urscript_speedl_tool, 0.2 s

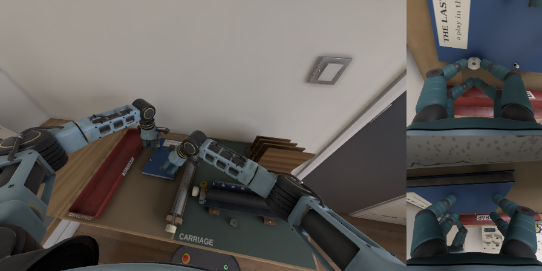R -153 542 337, -57 81 16, -27 0 -96, 60, tips 19 -38 131, 19 39 131, -19 38 131, -19 -38 131. L -251 549 442, -9 100 1, -8 0 -100, 18, tips 18 17 130, 19 -18 131, -19 -5 126, -19 5 126. Base. Camera 587, 0 74 68, 100 0 0

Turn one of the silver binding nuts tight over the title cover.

speedl(in_tool([0.000, 0.000, 0.000, 0.00, 0.00, 0.00]), a=5) # right
rq_move(112) # right
set_thumb([0.000, 0.000, 0.000]) # right
set_index([0.000, 0.000, 0.000]) # right
set_middle([0.000, 0.000, 0.000]) # right
set_ring([0.000, 0.000, 0.000]) # right
speedl(in_tool([-0.001, -0.008, -0.001, 0.03, -0.01, 0.30]), a=5) # left
rq_move(247) # left
set_thumb([0.000, 0.000, 0.000]) # left
set_index([0.000, 0.000, 0.000]) # left
set_middle([0.000, 0.000, 0.000]) # left
set_ring([0.000, 0.000, 0.000]) # left
set_base([0.000, 0.000, 0.00])
